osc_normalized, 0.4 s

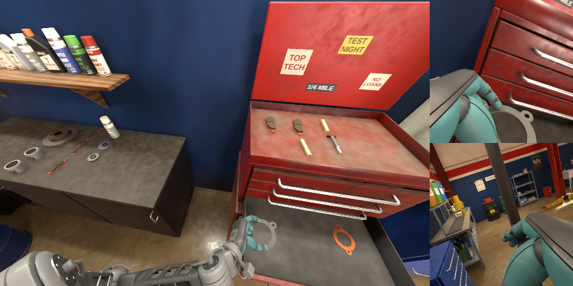R 425 -537 501, 80 -23 -56, -14 -97 19, 96, tips 15 -12 123, 21 106 124, 4 106 125, -13 107 122. L 429 6 275, 56 -60 -57, -73 -68 0, 47, tips 16 -4 125, 16 -87 126, 6 -45 63, -11 -43 56. Base. Head 38 45. Camera 224 50 860, 56 43 -71, 61 -79 0

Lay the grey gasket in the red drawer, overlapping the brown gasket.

[0.000, 0.000, 0.000, 0.000, 0.000, 0.000, -1.00, 0.000, 0.000, 0.000, 0.000, 0.000, 0.000, 0.000, 0.000, 0.000, 0.000, 0.000, 0.000, 0.000, 0.000, 0.000, 0.000, 0.000, 0.000, 0.34, 0.000, 0.000, 0.000, 0.000, 0.000, 0.000, 0.000, 0.000, 0.000, 0.000, 0.000, 0.000, 0.160, 0.089, -0.399, 0.000, 0.000]
